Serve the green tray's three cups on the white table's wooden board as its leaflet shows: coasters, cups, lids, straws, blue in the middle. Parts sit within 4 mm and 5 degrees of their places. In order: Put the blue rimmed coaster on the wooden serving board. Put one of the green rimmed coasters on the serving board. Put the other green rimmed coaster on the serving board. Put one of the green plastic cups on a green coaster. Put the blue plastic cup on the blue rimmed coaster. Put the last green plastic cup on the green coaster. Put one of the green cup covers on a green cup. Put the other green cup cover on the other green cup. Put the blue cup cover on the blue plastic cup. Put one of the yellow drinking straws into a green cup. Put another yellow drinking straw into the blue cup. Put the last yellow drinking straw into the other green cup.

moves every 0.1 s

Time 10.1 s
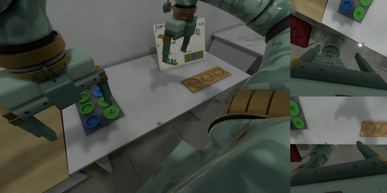C549 R531559356500600500572500569110e596526331 L469554282500600501573500568110e416493233 E457549

hold
R500499499 B501498501
B505495502
L501500500 B509490505
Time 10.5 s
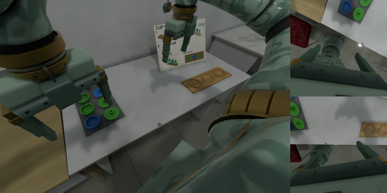C549 R531559356500600500572500569110e596526330 L469554282500600501573500568110e416493233 E457549

L500500501 B513484507
B518480509
B521477511
B523474512
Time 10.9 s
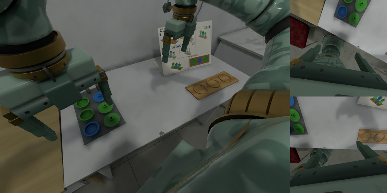C549 R531559356500600500572500569110e596526328 L469554282500600501573500568110e416493232 E457549

R500500500 B524472513
B525472513
B525472512
B523473512
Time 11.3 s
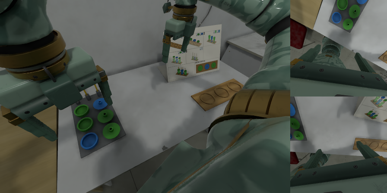C549 R531559356500600500572500569110e596526328 L469554282500600500573500568110e416493232 E457549

B521476511
B518480509
B514484507
B510489505
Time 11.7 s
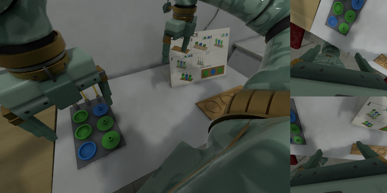C549 R531559356500600500572500569110e596526330 L469554282500600500573500568110e416493233 E457549

B505494503
hold
hold
hold
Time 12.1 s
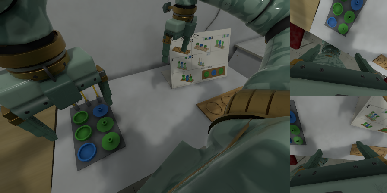C549 R531559356500600500572500569110e595526331 L469554282500600501573500568110e416493233 E457549

hold
R493504495 L493502494
R485508487500500500477 L484504486500500500492
R474514479501498500500e489497508 L472507477
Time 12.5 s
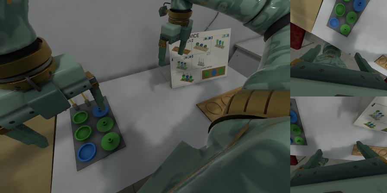C549 R526562352500600500572500569096e594525331 L464555277500600501573500568102e412494230 E457549

R466519473500496500500e482496512 L464510470
R463522470500496500500e476491513 L460512467
R462522470500496501500 L459513467
R462522470500495501500 L460512467499501501500
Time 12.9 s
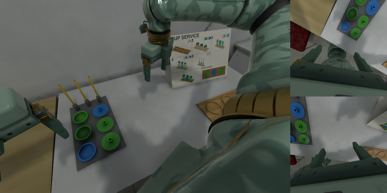C549 R510572339501600500567499574087e584521337 L447561263500600501573499568102e398499214 E457549

R462522469500495501500 L460512466
R462522469500495501500 L459512466
R461523469500495501500 L459512466
R461522470499496501500 L459512467
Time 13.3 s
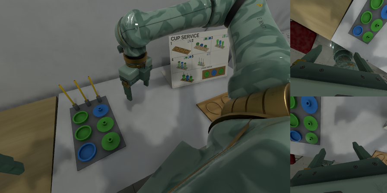C549 R495581327501600500562499578087e565517343 L431566250500600501574500567102e388507192 E457549

R462522470499496502500 L460512468500501500500
R462523469500495502500 L463511469
R462523469500495501500 L467510471
R462522470500496501500 L476507479
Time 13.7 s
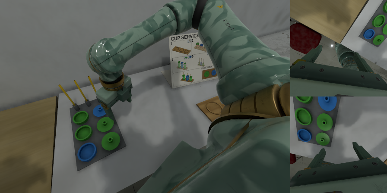C549 R478592314501600500557499582087e541519345 L415571236501600501574499567102e386518170 E457549

R462523469500496501500 L485504488
R463523470500495501500 L493501495
R463523470500495501500 L498500498
R462523470500496501500
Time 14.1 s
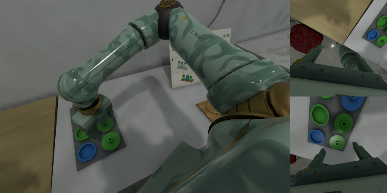C549 R460604298501600500550499587087e517524340 L411572233500600500574500567102e387520165 E457549

R462522470500496501500
R465521472500497501500
R469519475500498501500
R477513482
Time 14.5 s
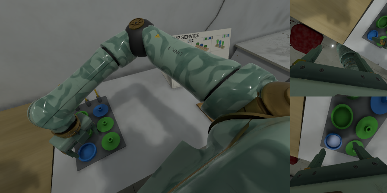C549 R445613286501600500546500589087e499532330 L411572233500600500574500567102e387520165 E457549

R486508490
R494507496
R499507499
R500504500
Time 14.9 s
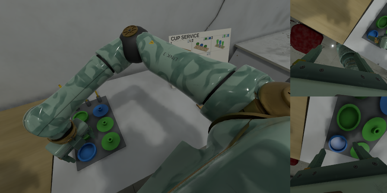C549 R443616284501600500546500589087e496535327 L411572233500600500574500567102e387520165 E457549

hold
R500500500
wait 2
R501504499
R501510498
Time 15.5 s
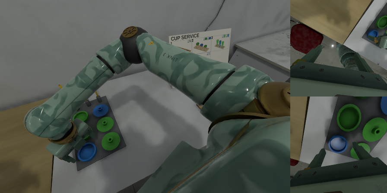C549 R443616284500600500546500589087e496536327 L411572233500600500574500567102e387520165 E457549

R501515498
R501517498
R501513498
R501508499500499501476
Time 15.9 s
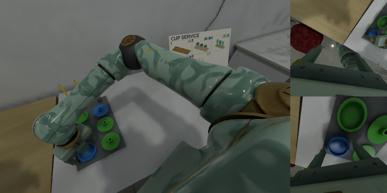C549 R443624283501600500546500589087e495541326 L411572233500600500574500567102e387520165 E457549

R500504500
R500502500500500500500
R500502500
hold
R500502500500500500493
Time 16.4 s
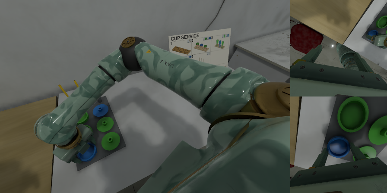C549 R443624283500600500546500589069e495541326 L411572233500600500574500567102e387520165 E457549

R500502500500500500504
R500501500500500500490
R500495500
R501486501
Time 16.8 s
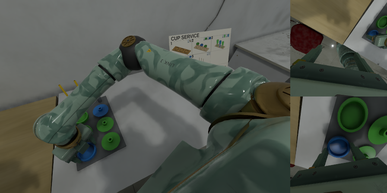C549 R443624283500600500546500589069e495541326 L411572233500600500574500567102e387520165 E457549

R506476504
R513471508500501500500
R525476517500503500500
R537484525500505499500
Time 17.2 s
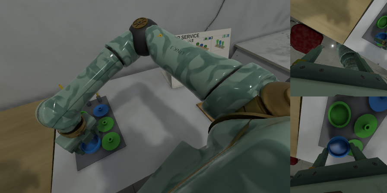C549 R451612289499600500548500588069e502532332 L411572233500600500574500567102e387520165 E457549

R543492529500506499500
R545497529500506499500
R546500528500506499500
R547502528500506499500
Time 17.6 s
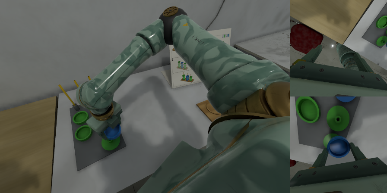C549 R471611302499600500556501583069e522529342 L411572233500600500574500567102e387520165 E457549

R547503528500506499500
R547504527500507499500
R547504526501507499500
R548504525501506499500
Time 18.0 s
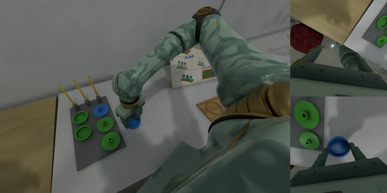C549 R491613314499600500564500577069e547530347 L411572233500600500574500567102e387520165 E457549

R549504524500506499500
R549504523500506499500
R550504522501506499500e566513483
R550504521501506499500e565516476
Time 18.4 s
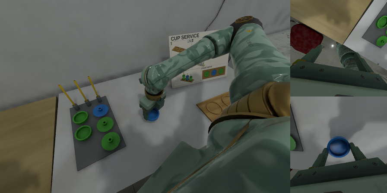C549 R509614323499600500570501572069e575534343 L411572233500600500574500567102e387520165 E457549

R551504520500506499500
R551503519500506499500
R552502518500507499500
R553501517501507499500
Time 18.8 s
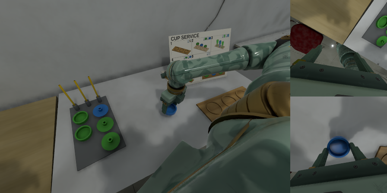C549 R534616333499600499577501564069e602540327 L411572233500600500574500567102e387520165 E457549

R553500515501506498500
R554500514500506498500e534511452
R554499513500506499500e528511452
R554498512500506499500e523507454
